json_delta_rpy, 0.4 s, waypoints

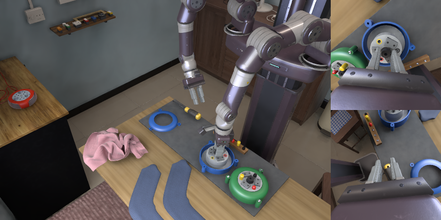R 323 -167 128, 16 59 -79, 97 -26 0, 27. L 457 73 77, 1 0 -100, -68 -74 -1, 31. Base. Camera 1125 474 976, -50 -55 -67, -74 67 0

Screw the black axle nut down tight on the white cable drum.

{"right": {"position": {"x": 0.0, "y": 0.1, "z": 0.0}}, "left": {"position": {"x": 0.2, "y": 0.1, "z": 0.0}, "rotation": {"roll": 0.0, "pitch": 0.3, "yaw": 11.2}, "grip": 0.19}, "base": {"forward": 0.1, "left": 0.0, "turn_left": 0.0}}
